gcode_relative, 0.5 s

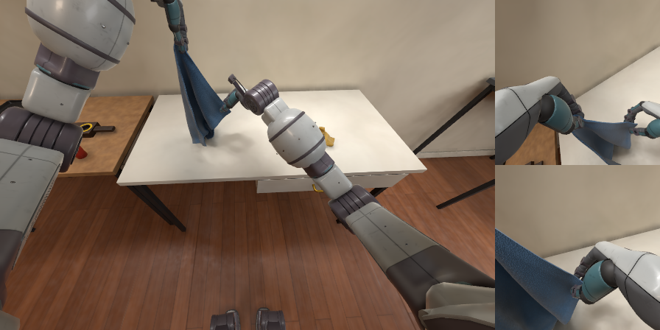R 838 62 318, 21 70 -68, 95 -30 -1, 9, tips 21 43 153, 30 73 155, 6 73 154. L 845 180 546, -1 0 -100, -100 0 1, 0, tips 22 -50 154, 31 -66 155, 8 -63 154. Base. Camera 190 -4 749, 61 -3 -80, -5 -100 0

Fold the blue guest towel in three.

T1 G91 G1 X-0.7 Y-1.0 Z-0.5 A0.0 B0.0 C0.0 S9.4
T2 G91 G1 X0.5 Y-0.6 Z0.6
